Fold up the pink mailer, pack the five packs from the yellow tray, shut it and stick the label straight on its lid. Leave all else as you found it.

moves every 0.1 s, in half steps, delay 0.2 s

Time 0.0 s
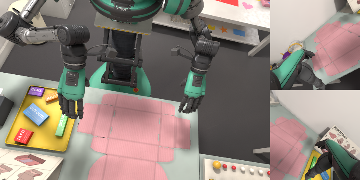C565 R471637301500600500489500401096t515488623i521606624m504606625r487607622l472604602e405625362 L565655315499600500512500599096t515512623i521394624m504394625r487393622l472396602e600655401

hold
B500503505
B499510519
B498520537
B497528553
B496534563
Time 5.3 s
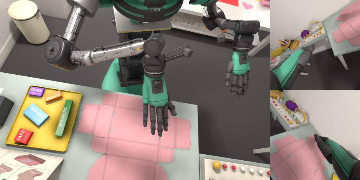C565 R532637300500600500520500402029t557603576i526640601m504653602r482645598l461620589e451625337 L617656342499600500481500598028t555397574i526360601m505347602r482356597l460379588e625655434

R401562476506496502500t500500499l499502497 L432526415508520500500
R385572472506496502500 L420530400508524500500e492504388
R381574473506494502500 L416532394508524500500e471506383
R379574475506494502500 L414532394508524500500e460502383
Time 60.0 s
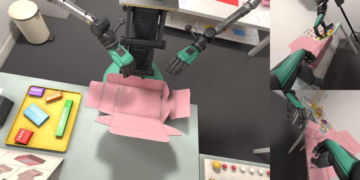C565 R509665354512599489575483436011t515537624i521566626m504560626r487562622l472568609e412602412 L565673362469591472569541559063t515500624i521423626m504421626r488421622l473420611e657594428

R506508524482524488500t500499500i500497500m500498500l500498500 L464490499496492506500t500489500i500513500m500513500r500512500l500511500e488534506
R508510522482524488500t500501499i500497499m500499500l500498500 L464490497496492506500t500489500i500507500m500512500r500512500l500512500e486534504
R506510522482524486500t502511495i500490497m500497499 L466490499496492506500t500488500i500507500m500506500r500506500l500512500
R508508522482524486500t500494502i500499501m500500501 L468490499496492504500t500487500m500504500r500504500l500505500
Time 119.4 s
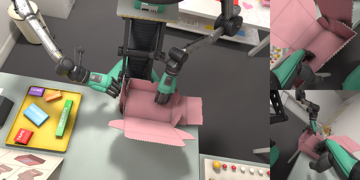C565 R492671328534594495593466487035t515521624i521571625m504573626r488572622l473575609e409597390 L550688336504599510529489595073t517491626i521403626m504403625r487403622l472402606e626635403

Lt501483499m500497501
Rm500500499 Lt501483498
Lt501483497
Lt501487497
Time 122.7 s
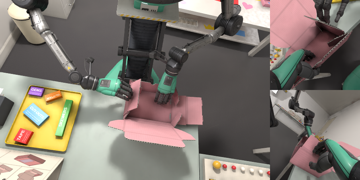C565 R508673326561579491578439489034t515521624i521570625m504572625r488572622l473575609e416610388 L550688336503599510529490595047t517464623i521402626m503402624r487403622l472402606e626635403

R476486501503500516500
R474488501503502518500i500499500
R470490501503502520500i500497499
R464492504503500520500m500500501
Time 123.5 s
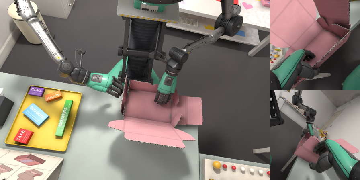C565 R495669328544590493589456487035t515521624i521572625m504572626r488572622l473575609e409598391 L550688336503599510529489595046t517464623i521403626m503403624r487403622l472402606e626635403

R440498505502498508500
R450498504502500506500
R468500504
R486500501
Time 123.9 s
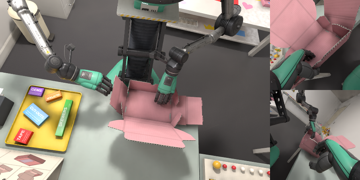C565 R482668330536593494592464487035t515521624i521572625m504572625r488572622l473575609e406593396 L550688336503599510529489595046t517464623i521403626m503403624r487403622l472402606e626635403

R498500498500500502500
hold
R500502498
hold
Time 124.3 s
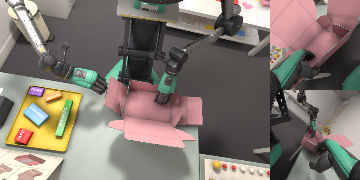C565 R478668330534594495593465487035t515521624i521572625m504572625r488572622l473575609e405591397 L550688336503599510529489595046t517464623i521403626m503403624r487403622l472402606e626635403

R502500496500500498500
R511492487498504496500
R523480475492508490500
R532466460485516485500e500496496
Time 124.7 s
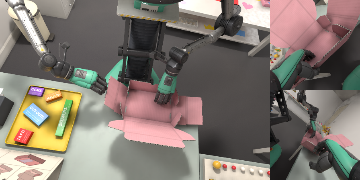C565 R478668330535594494593465487035t515521624i521572625m504572625r488572622l473575609e405591397 L550688336503599510529489595046t517464623i521403626m503403624r487403622l472402606e626635403

R539454448481522483500e500496496
R541442436477530481500e500496496
R539438430477536481500e502500496
R530438426481544483500e502500496
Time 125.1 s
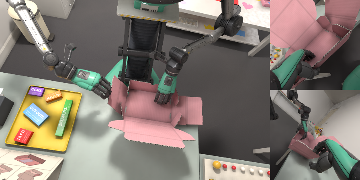C565 R485660321542588479587454480035t515521624i521572625m504572625r488572622l473575609e405591397 L550688336503599510529489595046t517464623i521403626m503403624r487403622l472402606e626635403

R521444431487548487500e502500496
R509458441496548494500e502500496
R500476456506546502500e502500496
R497492474514542509500e502500494
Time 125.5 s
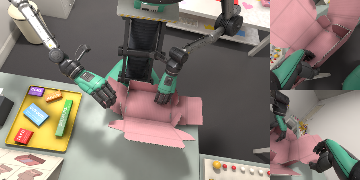C565 R491648306541580457572443461035t515521624i521572625m504572625r488572622l473575609e406591395 L550688336503599510529489595046t517464623i521403626m503403624r487403622l472402606e626635403

R496508498525536515500e502502496
R499522524533526520500e502502496
R502530546539514522500e502500496
R505532560539504524500e502500494
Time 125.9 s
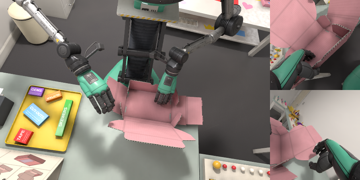C565 R490647303523588459562455436035t515521624i521572625m504572625r488572622l473575609e406590394 L550688336503599510529489595046t517464623i521403626m503403624r487403622l472402606e626635403

R507528568539498522500e502500494
R507522570537494518500
R507516564531490514500
R504512550525490511500
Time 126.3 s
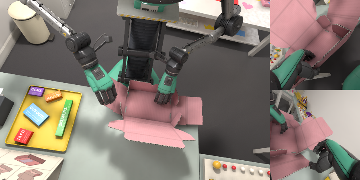C565 R490654317507599484565484426035t515521624i521572625m504572625r488572622l473575609e406590393 L550688336503599510529489595046t517464623i521403626m503403624r487403622l472402606e626635403

R502506532516494507500
R501502514508496504500
hold
hold
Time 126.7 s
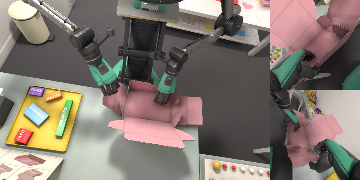C565 R491656327500600499570499428035t515521624i521572625m504572625r488572622l473575609e406590393 L550688336503599510529489595046t517464623i521403626m503403624r487403622l472402606e626635403

hold
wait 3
R504510492502492500500t500503500i500497500m500497500r500496500l500497500
R507522486502484502500t500509500i500492500m500491500r500491500l500491500
R511528479502478502500t500512500i500489500m500488500r500488500l500488500
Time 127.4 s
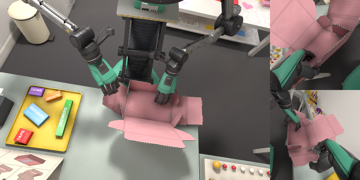C565 R491656327500600500570500429035t515521624i521572625m504572625r488572622l473575609e406590393 L550688336503599510529489595046t517464623i521403626m503403624r487403622l472402606e626635403

R513530479502476502500t500511500i500489500m500488500r500489500l500488500
R513530479502476502500t500502500i500499500m500499500r500495500l500495500
R511532479502476502500t500509498i500496499m500498499r500497500l500497500
R509536482502476502500t500503500i500497500m500498500
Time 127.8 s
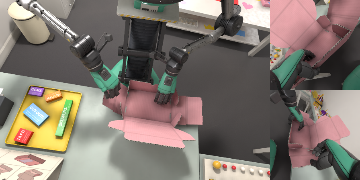C565 R493661324499600501579502439013t515532624i521561625m504560625r488560622l472563609e409592388 L550688336503599510529489595046t517464623i521403626m503403624r487403622l472402606e626635403

R505542484502476502500t500505498i500496499m500497499
R501550488500480502500t500498501i500500501m500499501l500499500
R500552490500486500500t500501500i500499500m500499500
R512548493500492500500t501508498i500496499m500498500
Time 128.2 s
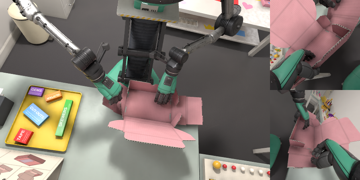C565 R494668321497600502589504454005t515538624i521557625m504558625r488558622l472560609e413596382 L550688336503599510529489595046t517464623i521403626m503403624r487403622l472402606e626635403

R528538495t500501500i500499500m500499500
R546524496500504500500t499497501
R556512495500510498500
R556506495498516498500
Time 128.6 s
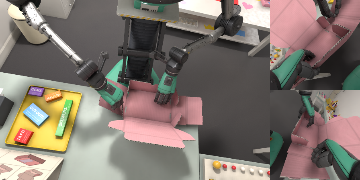C565 R497678319497600502592504460000t516542623i521555625m504556625r488557622l473559609e416601378 L550688336503599510529489595046t517464623i521403626m503403624r487403622l472402606e626635403

R548504494498518498500t500499500
R542502494498520496500
R538502492498520496500
R534504492498518498500
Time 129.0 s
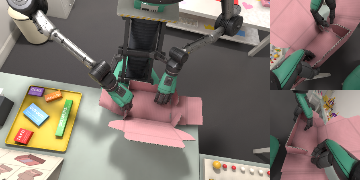C565 R508680318498600502587503451005t515537624i521557625m504557625r488557622l473559609e421605374 L550688336503599510529489595046t517464623i521403626m503403624r487403622l472402606e626635403

R527506489498516500500
R521506485498516500500m500501500
R519506481500514498500
R517504481500514500500
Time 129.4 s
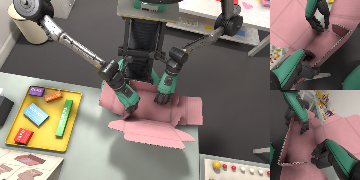C565 R515680317500600501580501440005t515537624i521557625m504557625r488557622l473559609e425610373 L550688336503599510529489595046t517464623i521403626m503403624r487403622l472402606e626635403

R515506481500514500500
R515506481500514500500
R513504487500512500500
R502492508498508498500
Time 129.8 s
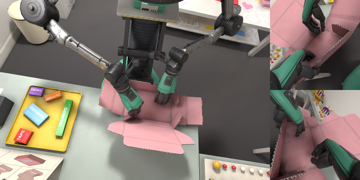C565 R518681313500600501574500432005t515537624i521557625m504557625r488557622l473559609e429613372 L550688336503599510529489595046t517464623i521403626m503403624r487403622l472402606e626635403

R493478530496504496500m500499500r500501500
R490462539496512498500
R494450536500520500500e477492517
R497442530502528502500
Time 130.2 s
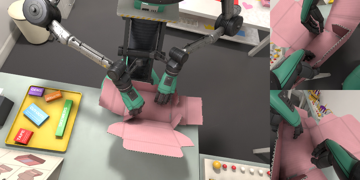C565 R519679315501600499569498428005t515537624i521557625m504557625r488557622l473559609e429614374 L550688336503599510529489595046t517464623i521403626m504403624r487403622l472402606e626635403

R499442522504530502500
R501450518504526502500
R501462514502520502500
R500478508502512502500
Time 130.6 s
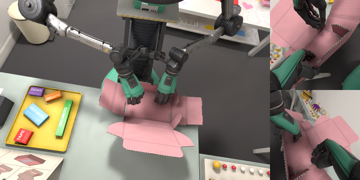C565 R518668322501600499556499417005t515537624i521557625m504556625r488558622l473559609e426613376 L550688336503599510529489595046t517464623i521403626m503403624r487403622l472402606e626635403

hold
hold
hold
R496500496t500494500i500506500m500506500r500506500l500506500 L502498502t500501500
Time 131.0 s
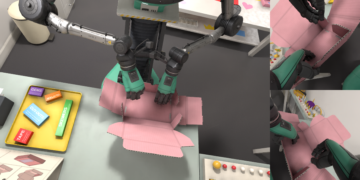C565 R518663324500600500547500412005t515537624i521557625m504556625r488558622l473559609e426614376 L550688336503599510529489595046t517464623i521403626m503403624r487403622l472402606e626635403

R494498494t500489500i500512500m500512500r500510500l499511500 L502484502506502498500t500499500i500499500
R490498495t500484500i500516500m500515500r500512500l500512500 L508464500502508500500t500501500m499500500r500499500l500499500
R490498497t500482500i500517500m500516500r500513500l499517500 L516452499498514500500t500502500i500498500m500498500r500498500l500498499
R490498499t500482500i500517500m500518500r500517500l499518500 L526446499494522502500t500503500i500497500m500497499r500497500
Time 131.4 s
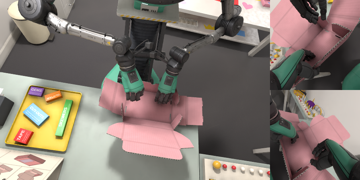C565 R517663323500600501547500412020t515529624i521565625m504565625r488565622l472567609e426613376 L550686336504599512530488595047t517464623i521402626m504402625r487403622l472402606e626635403

R490496498t500482500i500518500m500519500r500521500l501516500 L532446494494528502500t499514501i500494499m501494500r500494500l500495498
R490496497t500482500i500518500m500519500r500521500l502513498 L534446494494530502500t498527501i500490496m500490499r500489499l500492495
R490498495t500487500l501508497 L534446492494532504500t498536501i500486493m500486496r500485495l500488492e561430485
R490498497l500508497 L534446492494532504500t499533499i500484490m500484492r500484491l499484488e561420485
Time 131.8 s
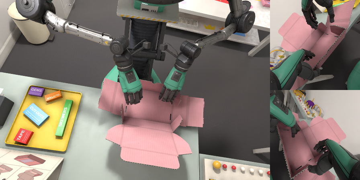C565 R515662322500600501547500412065t515507624i521587626m504587625r488587622l472588609e424612377 L556675335504600507545492589060t517472624i521397625m504397624r487398622l472399604e634628401

R492498498500502500500 L539450488496532504500t500527496i500483488m500485490r500484489l498483485
R513502513504512502500l500502499 L555470471498530502500t500521493i500485488m500488491r501485488
R533506526508524504500l499500500 L572492450498528502500t501519490m500489491r500489491
R548508536510530503500l499500500 L581504436500524502500t500518488l499496496
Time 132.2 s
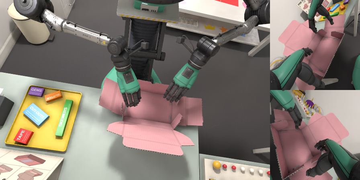C565 R513662322500600501546501411084t515497624i521596626m504596625r488597622l472598606e423611378 L563664333503600502564496577096t515512623i521378613m504379615r487378612l472383592e647612398

R550508536508532504500l500501500 L585504432500524504500t498514489l499496496
R550508538508532504500 L583502434498524504500t499509492l499496495
R548506538510532503500e565534479 L581502436498524502500t500504495l499496495
R548508538510532503500e567532481 L581502436498526502500
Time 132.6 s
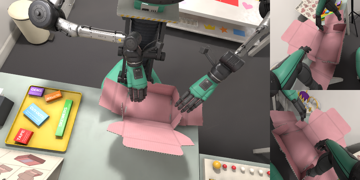C565 R523663329499600507526507404085t515497624i521596626m504597625r488597622l472598606e432618374 L580665320502600501577498564096t515534609i521371607m504370608r487370604l470378587e652599395

R548510534508530504500 L575502438500522504500
R547532520506518502500 L546502454506506510500
R544554504 L512502469515490515500
R532566496500500500500 L493500480521480517500
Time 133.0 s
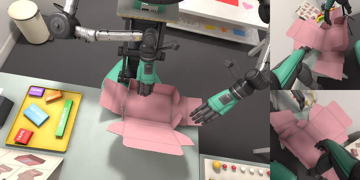C565 R533665336500599514505514401085t515497624i521596626m504597625r488597622l473597606e446625370 L596665306499600501586500552096t515536606i521370607m504370608r487369604l470375584e651600392

R520564495 L489500481521478517500
R510564494e510510507 L489500481521478519500
R503558490e504506506 L491500480521478519500
R499538480e502500500 L493500480521478519500
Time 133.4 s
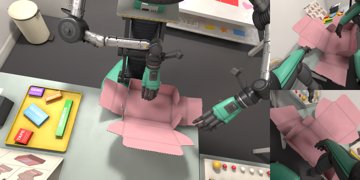C565 R539679336499599515504515401085t515497624i521596626m504597625r488597622l473597606e453630372 L594666302486598514578502563096t515536606i521370607m504370608r487369604l469375584e648606387

R497518470 L493500480521478519500
R494506462 L491502482521476519500
R492502458 L491502482521476519500
R492500458500502500500 L493502480521478519500
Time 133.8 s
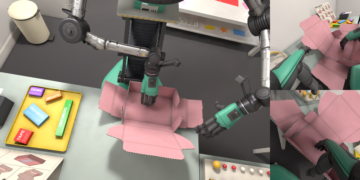C565 R539686331499599515504515401085t515497624i521596626m504597625r488597622l473597606e454630372 L592665299470592525566502575096t515536606i521370607m504370608r487369604l469375584e644610384

R494500460 L493502480521478519500
R494498458 L491502482521478519500
R494498458t501500500 L493502482521478517500
R494498462 L493502482521478517500
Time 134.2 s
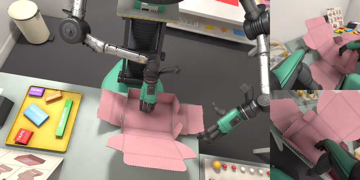C565 R537686323499599515503515401085t515497624i521596626m504597625r488597622l473597606e455629370 L590666295453582532553497585096t515536606i521370607m504370608r487369604l469375584e640614381

R490500468 L491502482519478519500
R481500489 L491502482519478519500
R470502509t499500500e468494506 L491502482521478519500
R465504520 L491502484521478519500
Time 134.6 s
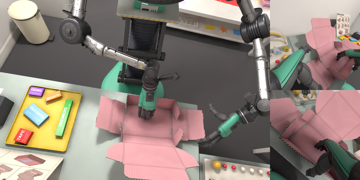C565 R536686315499599515503515401085t516496624i521596626m504597625r488597622l473597606e456627368 L588666291438570535540491591096t515536606i521370607m504370608r487369604l469375584e637616378

R467508518 L491502484521478519500
R479514511 L493502484521476519500
R488520507 L493502484521476519500
R492520504 L491504484521478519500
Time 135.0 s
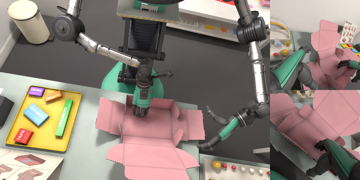C565 R529687318500599514503514401085t515496624i521596626m504597625r488597622l473597606e450627370 L585666288424555533527481594096t515536606i521370607m504370608r487369604l469375584e634619376

L491504482521480517500
L491504484517482515500
L493504488513486511500
Ri501501500m498500502 L496502494506492506500
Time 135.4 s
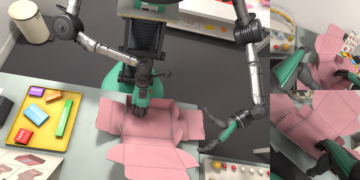C565 R529687318500599512504512401085t515496624i521596625m505597624r488597622l473597606e448627371 L583666285413540528516470594096t515536606i521370607m504370608r487369604l469375584e632621376

hold
Rm498501502 L500500498
hold
Rt501508500
Rt503523500
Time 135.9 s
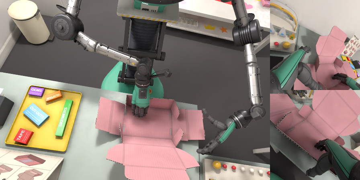C565 R529687318500599511504511401085t515496624i521597626m505596625r488597622l473597606e448627371 L583666284410536525512467593096t515536606i521370607m504370608r487369604l469375584e631622376

Rt505536500
Rt503529501
Rt502523499
Rt502522497
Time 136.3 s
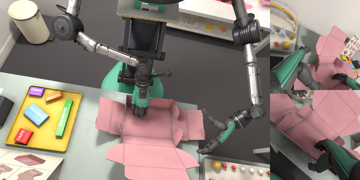C565 R529687318500599511504511401058t518523625i522597626m505596625r488597622l473597606e448627371 L583666284410536525512467593096t515536606i521370607m504370608r487369604l469375584e631622376

Rt503528491
Rt502526489
Rt500517493
Rt499507496
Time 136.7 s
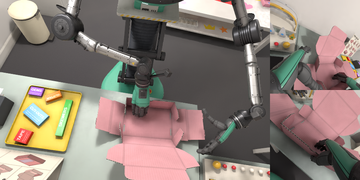C565 R529687319500599511504511401037t520546623i522597626m505598625r488597622l473597606e448627371 L583666284410536525512467593096t515536606i521370607m504370608r487369604l469375584e631622376

Rt497498498m498498502
hold
Rt496493502
Rt497496502
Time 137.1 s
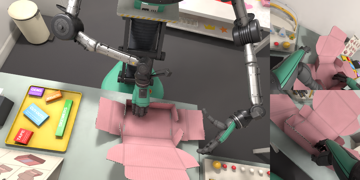C565 R529687319500599511504511401037t518546622i522597626m504598625r488597622l473597606e448627371 L583666284410536525512467593096t515536606i521370607m504370608r487369604l469375584e631622376

Rt497499501
Rt499504498
Rt500508496
Rt502515494
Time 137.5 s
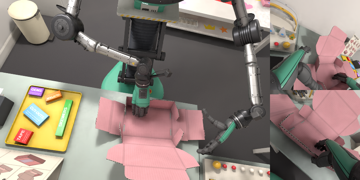C565 R529687318500599511504511401042t515540624i522597626m504597625r488597622l473597606e448627371 L583666284410536525512467593096t515536606i521370607m504370608r487369604l469375584e631622376

Rt502516494
Rt502513495
Rt502509496
hold
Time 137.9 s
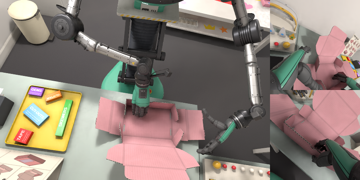C565 R529687319500599511504511401036t516546621i522597626m505598624r488597622l473597606e448627371 L583666284410536525512467593096t515536606i521370607m504370608r487369604l469375584e631622376

Rt501508497
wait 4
L478512499502494500500
L456524498502488500500
L438534501500486498500
L432534499500486498500
